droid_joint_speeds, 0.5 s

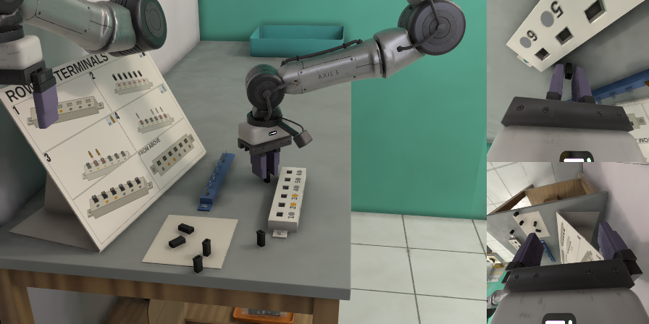R joints 22 -10 12 96 -15 -115 -14, 506 -246 265, 0 0 -100, 0 -100 0, 94. L joints 4 23 -78 99 9 -77 119, 146 51 28, 0 0 -100, 68 -74 0, 18. Torso joints 581. Camera 1155 193 519, -89 -16 -42, -17 99 -2

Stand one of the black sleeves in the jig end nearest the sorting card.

[0.00, 0.00, 0.00, 0.00, 0.00, 0.00, 0.00, 0.00, 0.00, 0.00, 0.00, 0.02, 0.00, -0.01, 0.00, 1.00, 0.000]
